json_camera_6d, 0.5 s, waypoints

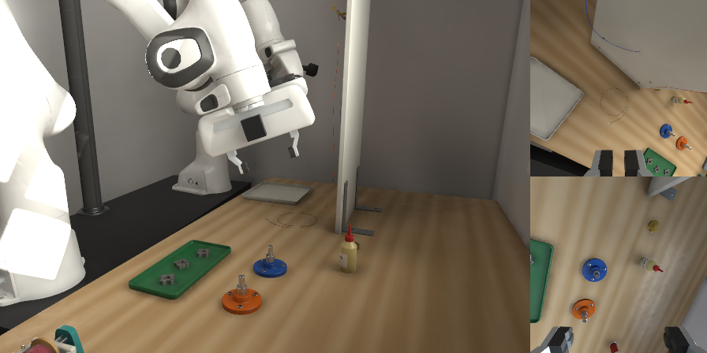R 5 -33 661, 32 92 22, 94 -30 -14, 80. L 65 -193 965, 35 94 1, 25 -9 -96, 10. Camera 1118, 0 -97 -24
{"right": {"position": [0.005, -0.033, 0.661], "rotation": [0.067, -0.253, 0.965, 0.944, -0.298, -0.144], "gripper": 0.080}, "left": {"position": [0.065, -0.193, 0.965], "rotation": [0.903, -0.336, 0.268, 0.254, -0.086, -0.963], "gripper": 0.010}}

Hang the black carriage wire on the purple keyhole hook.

{"right": {"position": [0.005, -0.032, 0.661], "rotation": [0.067, -0.253, 0.965, 0.944, -0.298, -0.144], "gripper": 0.080}, "left": {"position": [0.022, -0.064, 0.943], "rotation": [0.586, -0.280, 0.760, 0.766, -0.115, -0.633], "gripper": 0.010}}
